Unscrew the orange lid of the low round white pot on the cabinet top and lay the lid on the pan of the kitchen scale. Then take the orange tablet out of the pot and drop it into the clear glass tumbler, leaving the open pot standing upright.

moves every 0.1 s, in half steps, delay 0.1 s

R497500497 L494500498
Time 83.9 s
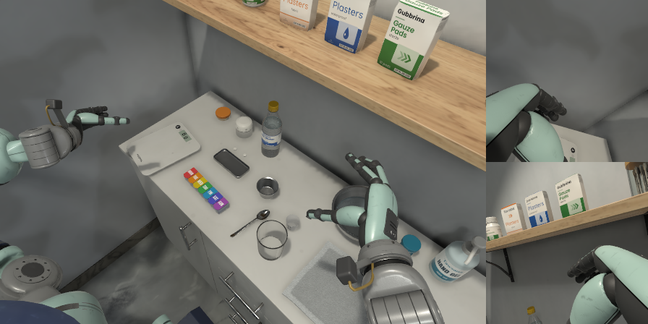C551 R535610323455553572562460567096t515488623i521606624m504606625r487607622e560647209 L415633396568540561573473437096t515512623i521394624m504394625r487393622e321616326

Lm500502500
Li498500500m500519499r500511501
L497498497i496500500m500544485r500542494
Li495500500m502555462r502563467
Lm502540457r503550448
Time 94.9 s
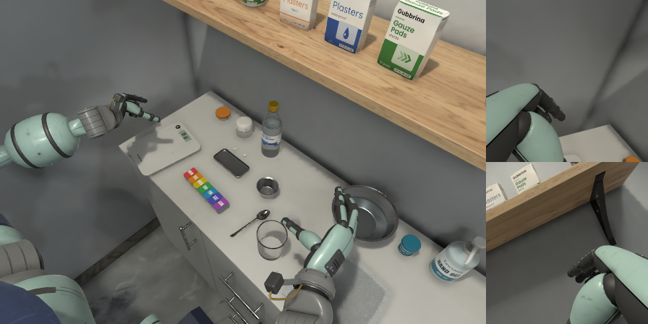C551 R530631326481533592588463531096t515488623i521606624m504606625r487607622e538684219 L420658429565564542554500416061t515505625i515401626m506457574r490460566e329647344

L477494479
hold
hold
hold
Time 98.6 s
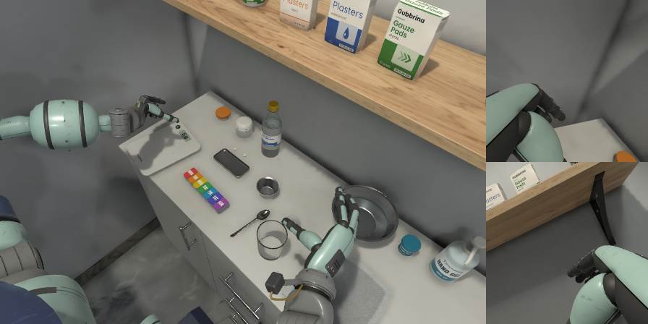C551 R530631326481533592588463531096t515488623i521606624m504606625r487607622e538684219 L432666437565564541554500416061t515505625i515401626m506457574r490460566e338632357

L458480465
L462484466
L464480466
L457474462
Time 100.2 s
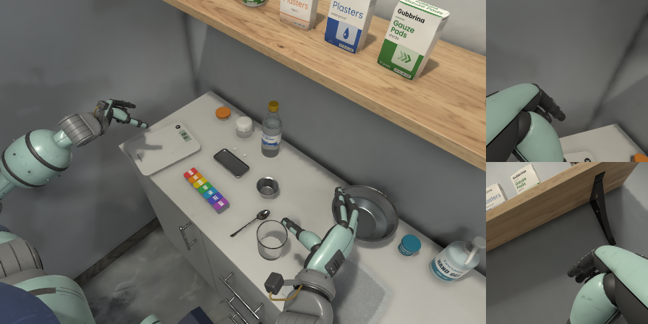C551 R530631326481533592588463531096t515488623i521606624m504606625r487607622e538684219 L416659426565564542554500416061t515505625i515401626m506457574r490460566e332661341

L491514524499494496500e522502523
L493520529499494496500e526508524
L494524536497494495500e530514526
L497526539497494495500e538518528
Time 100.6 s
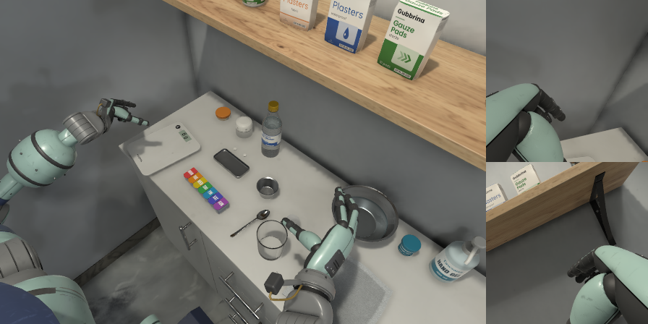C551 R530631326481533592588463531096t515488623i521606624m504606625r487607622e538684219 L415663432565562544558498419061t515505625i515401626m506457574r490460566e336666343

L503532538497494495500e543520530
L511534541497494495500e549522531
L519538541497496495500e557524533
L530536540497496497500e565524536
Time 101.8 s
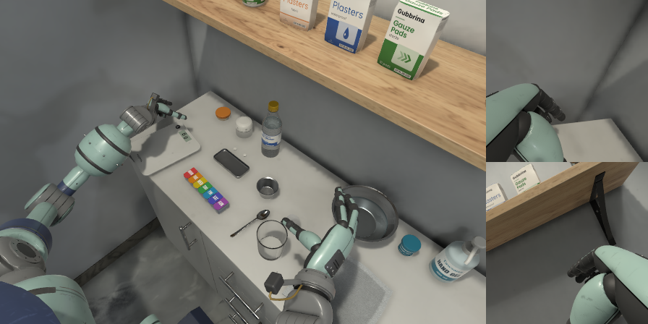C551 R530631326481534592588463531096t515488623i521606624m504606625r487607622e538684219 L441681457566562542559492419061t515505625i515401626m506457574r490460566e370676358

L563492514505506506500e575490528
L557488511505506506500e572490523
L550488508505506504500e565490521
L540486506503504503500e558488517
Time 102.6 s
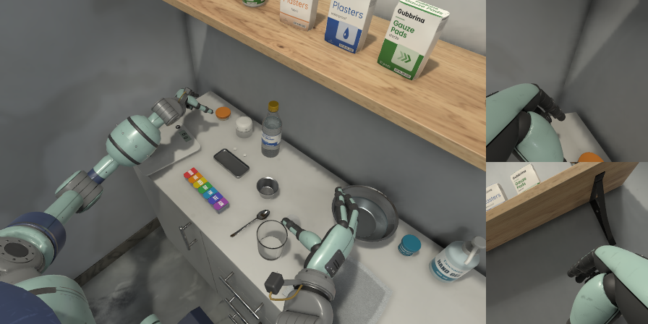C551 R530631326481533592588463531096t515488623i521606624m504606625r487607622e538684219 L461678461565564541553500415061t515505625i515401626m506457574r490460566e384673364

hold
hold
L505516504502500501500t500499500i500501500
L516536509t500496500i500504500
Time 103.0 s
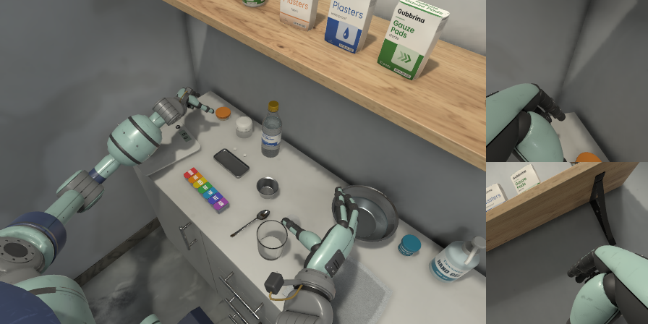C551 R530631326481533592588463531096t515488623i521606624m504606625r487607622e538684219 L462679462565564541553500415060t515505625i515402626m506457574r490460566e385673364

L528556512
L532564518t500497500i500503500
L537564522t500497500i500503500
L539556522t500483501i500517501m500500498r500500498
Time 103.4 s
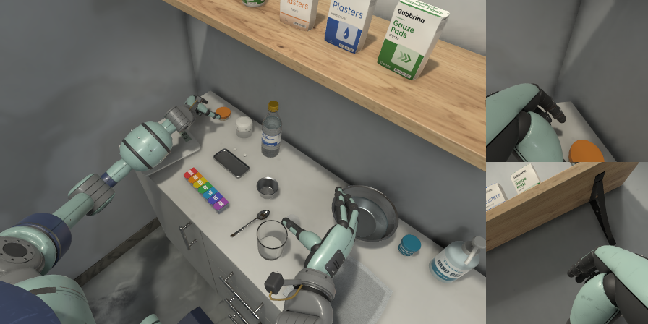C551 R530631326481534592588463531096t515488623i521606624m504606625r487607622e538684219 L470693467565564541553500415052t515499625i515408626m506457574r490460566e394676363

L534542518t500499500i500501500m500500501r500500501
L527528514t500491500i500508500m500500499r500500499
L513514506t500508499i500492499m500500501r500500501
Li500494499
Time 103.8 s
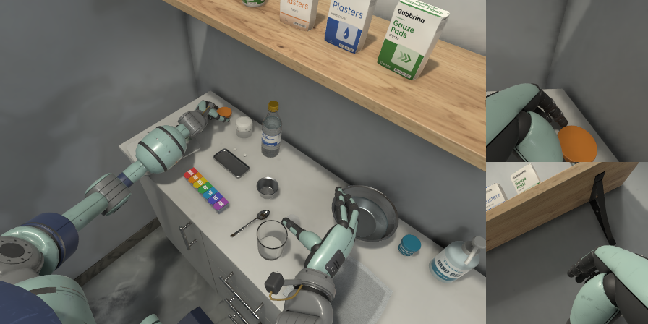C551 R530631326481533592588463531096t515488623i521606624m504606625r487607622e538684219 L476699470565564541553500415042t515492625i515414626m506457574r490460565e404675363

hold
hold
hold
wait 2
L496496499
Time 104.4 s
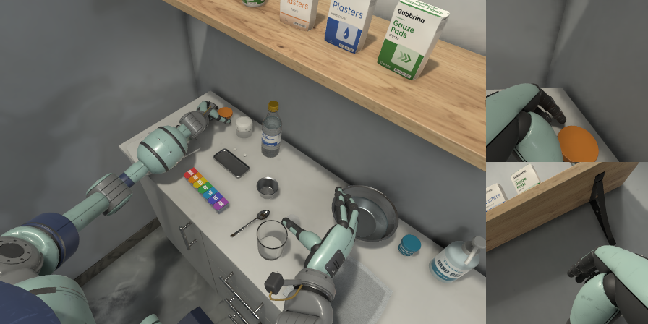C551 R530631326481533592588463531096t515488623i521606624m504606625r487607622e538684219 L476699470565564541553500415052t515499625i515407625m506457574r490460566e404675363

hold
hold
hold
L497500495
L499502496500498500500
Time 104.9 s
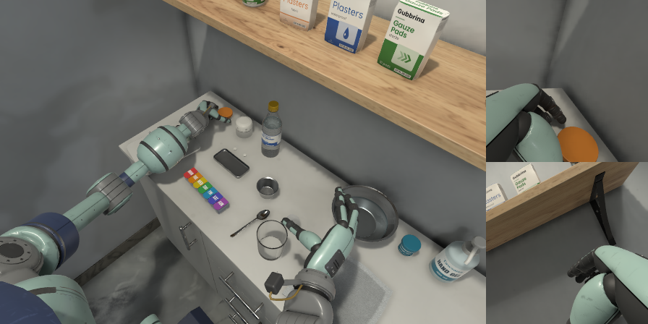C551 R530631326481533592588463531096t515488623i521606624m504606625r487607622e538684219 L476699470565564541553500416052t515499625i515407625m506457574r490460566e404675363

L501504498
L500504500
L498504499
L498504499
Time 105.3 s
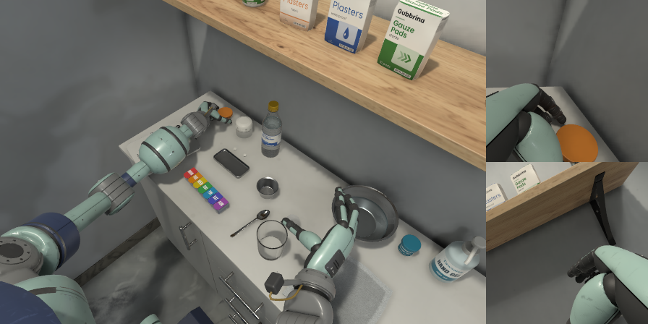C551 R530631326481533592588463531096t515488623i521606624m504606625r487607622e538684219 L476701471565564542554500416052t515499625i515407625m506457574r490460566e405674363

L498504501
L498504501
L498502499
L498504499
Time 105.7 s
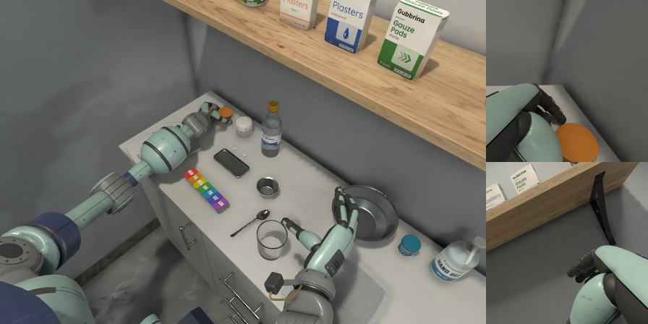C551 R530631326481533592588463531096t515488623i521606624m504606625r487607622e538684219 L477702472564564542554500416052t515499625i515407625m506457574r490460566e407674363

L498504499
L498502499
L498502499
L498504499t499500500
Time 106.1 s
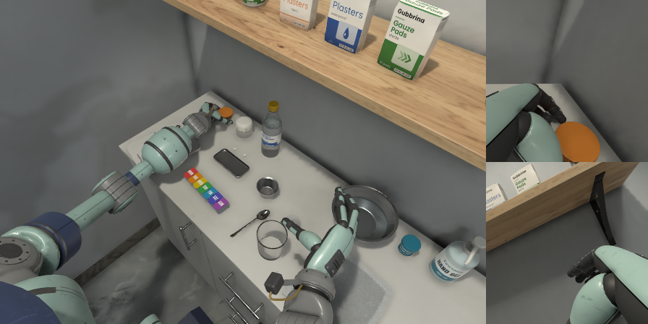C551 R530631326481533592588463531096t515488623i521606624m504606625r487607622e538684219 L477703473565564542554500416053t516500625i515407625m506457574r490460566e408673363

L498506499
L495496494t498499500
L494496492
Lt497499500
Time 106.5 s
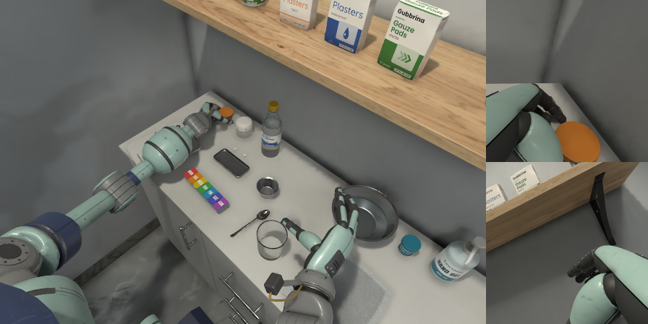C551 R530631326481533592588463531096t515488623i521606624m504606625r487607622e538684219 L477703473565564542554500416053t516500625i515407625m506457574r490460566e408673363

Lt499499500
Lt498499500
hold
L497496495t499498500i500502500
L495484494t499496500i500505500
L495474496
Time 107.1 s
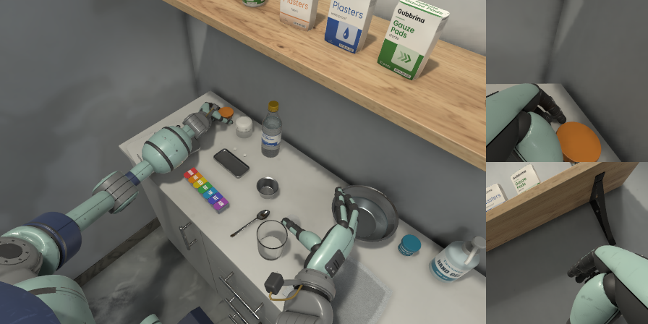C551 R530631326481533592588463531096t515488623i521606624m504606625r487607622e538684219 L477702472564564542554500416050t515498625i515409625m506457574r490460566e408673363

L495476496501500498500t500496500i500505500
Lt501484500i501516500m500500498r500499498
Lt500500499i500501500m500499500r500499500
Lt500503500i500495500m500500501r500500501
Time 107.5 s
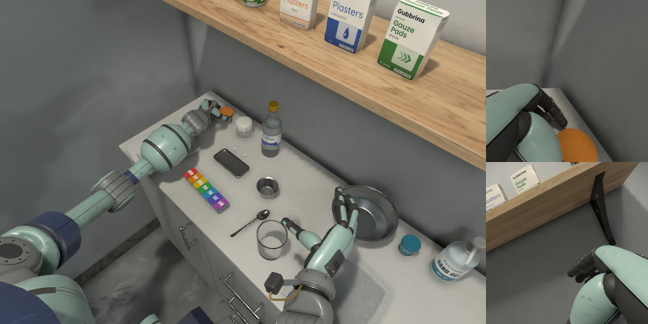C551 R530631326481533592588463531096t515488623i521606624m504606625r487607622e538684219 L477699472565564542554500416036t515489625i516420626m506457573r490459565e407673363

Li499491500m500500501
Lt500499500i500502500
Lt500496500i500504500
Lt500496500
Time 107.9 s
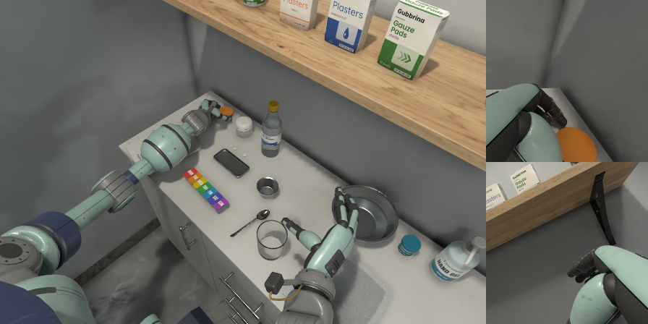C551 R530631326481533592588463531096t515488623i521606624m504606625r487607622e538684219 L477700472565564542554500416041t515492624i515416626m506456574r490460566e407673363

Lt500496500i500504500
Lt500496500i500504500
Li500504500
Lt500497500i500505500
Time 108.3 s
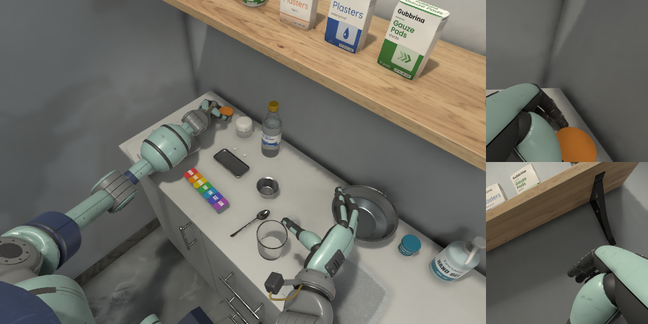C551 R530631326481533592588463531096t515488623i521606624m504606625r487607622e538684219 L477700472565564542554500416036t515489625i515420626m506456574r490460566e407673363

Lt501488499i501513498m500500499r500500499
Lt502472495i503527494m500500497r500500497
Lt504459488i505539487
Lm500500497r500500497
Lt504459487i500541485m500500497r500500497
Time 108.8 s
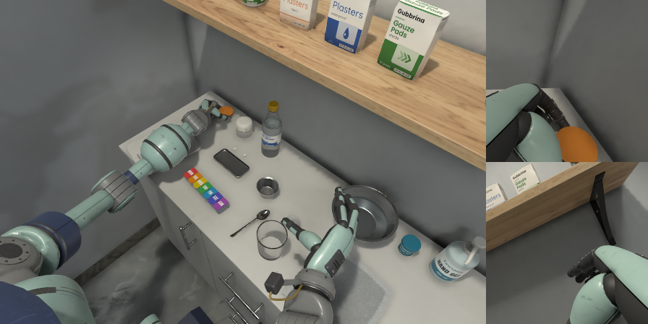C551 R530631326481533592588463531096t515488623i521606624m504606625r487607622e538684219 L477700472565564542554500416030t512484624i528423626m506456571r490460563e407673363

Lt509460488m500500497r500500497
Lt513461488i492541484m500500497r500500497
Lt514461488m500500497r500499497
Lt510467491i498536488
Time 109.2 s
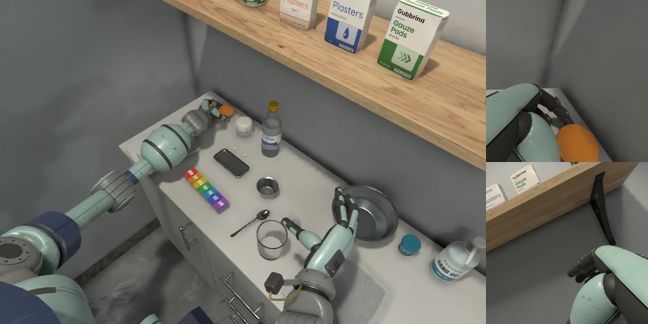C551 R530631326481533592588463531096t515488623i521606624m504606625r487607622e538684219 L477700472565564542554500416031t514485624i520422626m506456568r490460560e407673363

Lt499486498i502514498m500500501r500500501
Lt492499499i505500500
Li503499500
Lt497499499
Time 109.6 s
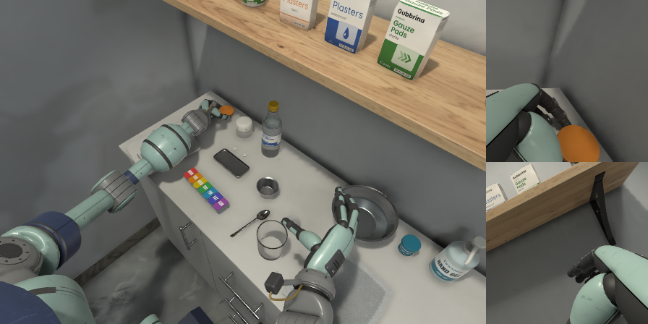C551 R530631326481533592588463531096t515488623i521606624m504606625r487607622e538684219 L477700472565564542554500416033t513487624i521420626m506456568r490459560e407673363

Lt499500500i502500500
Lt499502500i502499500
Lt501505500i500495500m500500502r500500502
Lt502505500i495494500m500500504r500501504
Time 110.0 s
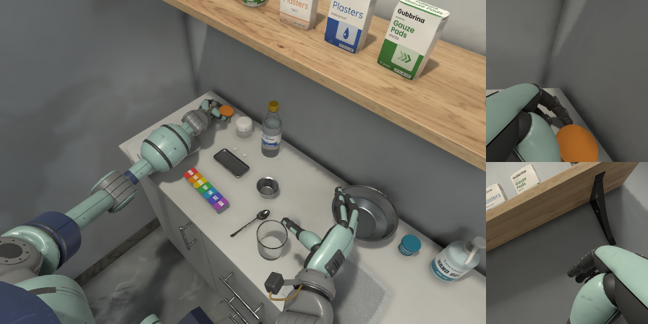C551 R530631326481533592588463531096t515488623i521606624m504606625r487607622e538684219 L477700472565564542554500416036t511488624i524418626m506456568r490459560e407673363

Lt503502501m500500504r500500504
Lt503500501i495499500m500500503r500500503
Li496502500m500500502r500500502
Lt501499500
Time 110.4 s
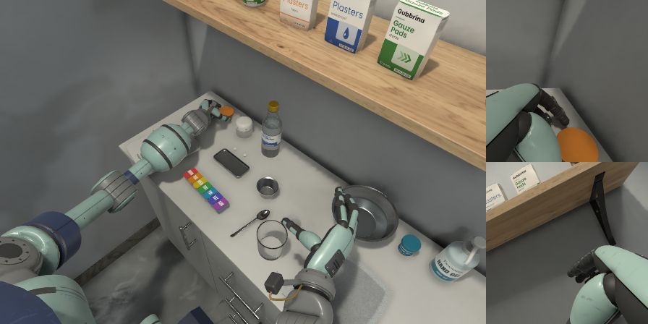C551 R530631326481533592588463531096t515488623i521606624m504606625r487607622e538684219 L477700472565564542554500416041t514491625i518413626m506456573r490460565e407673363

L501496498t501499500i499503500m500500501
L506496502i499502500
L506496500
hold
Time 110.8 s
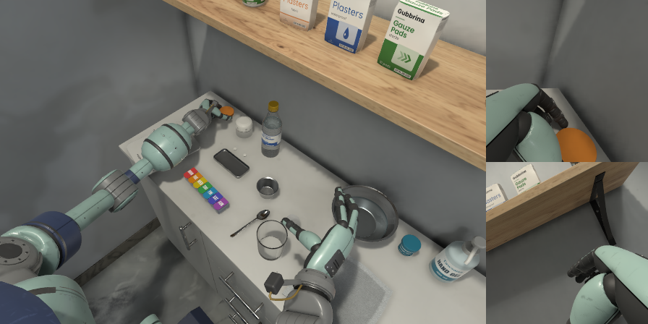C551 R530631326481533592588463531096t515488623i521606624m504606625r487607622e538684219 L478699473565564542554500416039t515490625i515417626m506456574r490460566e409672364

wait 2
Lt500498500i500502500
Lt500496500i500504500
Li500504500
Lt500501500i500500499
Lt501487498i502513498m500500499r500500499
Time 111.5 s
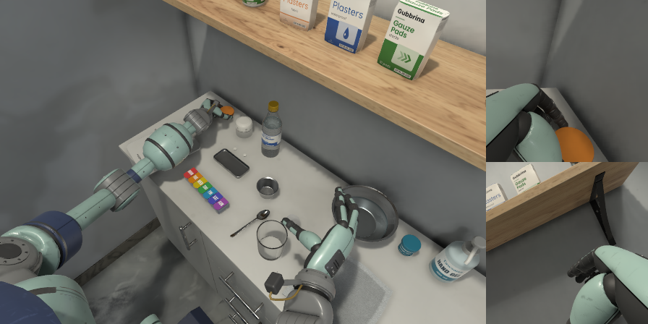C551 R530631326481533592588463531096t515488623i521606624m504606625r487607622e538684219 L479699473565564542554500416036t515489625i515419626m506456574r490460566e409672364

Lt502470494i503529494m500500497r500500497
Lt503458488i504539488
Lt503460489m500500497r500500497
Lt503457487i507541487m500500497r500500497
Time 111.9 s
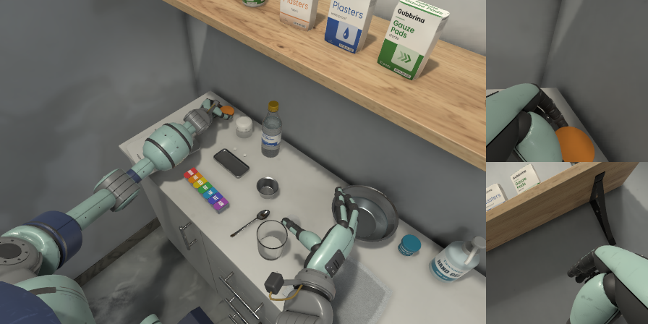C551 R530631326481533592588463531096t515488623i521606624m504606625r487607622e538684219 L478699473565564542554500416032t515486624i513421625m506456571r490460563e409672364

Lm500500497
Lm500500497r500500497
hold
Lm500500497r500499497
